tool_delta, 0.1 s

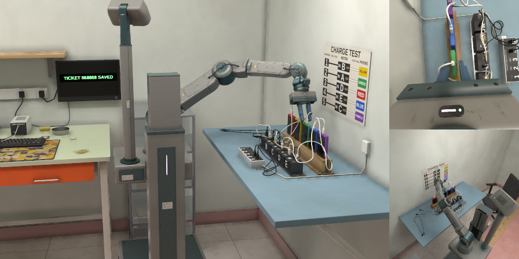R 491 491 2061, 9 87 -48, -98 0 -18, 24. Base. Camera 670, 0 25 97, 100 0 0

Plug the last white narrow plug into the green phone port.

R502499481500500500501 B500500500
